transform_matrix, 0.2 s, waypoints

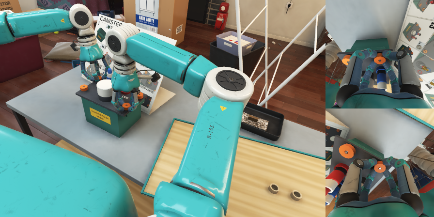R 456 -12 136, 0 1 -100, -92 39 1, 23, tips 0 -18 123, 18 0 123, 0 18 123, -18 0 123. L 557 159 135, -3 -17 -98, 85 51 -12, 21, tips 0 17 122, 17 0 122, 0 -17 122, -18 0 122. Base. Camera -12 -280 566, 74 23 -63, 35 -94 6
right matrix: -0.387 -0.922 -0.003 0.456 -0.922 0.387 0.010 -0.012 -0.008 0.007 -1.000 0.136; gripper: 0.023; thumb: 0.000 -0.018 0.123; index: 0.018 0.000 0.123; middle: 0.000 0.018 0.123; ring: -0.018 0.000 0.123
left matrix: -0.519 0.854 -0.034 0.557 0.845 0.507 -0.169 0.159 -0.127 -0.117 -0.985 0.135; gripper: 0.021; thumb: 0.000 0.017 0.122; index: 0.017 0.000 0.122; middle: 0.000 -0.017 0.122; ring: -0.018 0.000 0.122
base: 0.000 0.000 0.000

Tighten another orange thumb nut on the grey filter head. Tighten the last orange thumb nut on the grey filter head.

right matrix: -0.762 -0.648 -0.008 0.455 -0.648 0.762 0.009 -0.011 0.000 0.012 -1.000 0.137; gripper: 0.006; thumb: 0.000 -0.010 0.120; index: 0.008 0.000 0.118; middle: 0.000 0.006 0.118; ring: -0.006 0.000 0.118
left matrix: -0.084 0.996 -0.034 0.557 0.983 0.077 -0.166 0.158 -0.163 -0.047 -0.986 0.135; gripper: 0.006; thumb: 0.000 0.012 0.120; index: 0.010 0.000 0.119; middle: 0.000 -0.010 0.119; ring: -0.009 0.000 0.118
